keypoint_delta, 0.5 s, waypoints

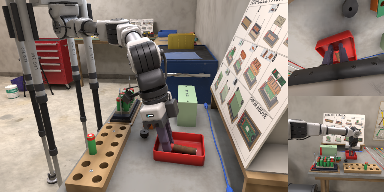R 52 305 432, 24 97 -9, 35 0 94, 17. Camera 327, -1 37 93, 100 3 0

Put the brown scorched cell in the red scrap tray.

R501501500495501487504501516
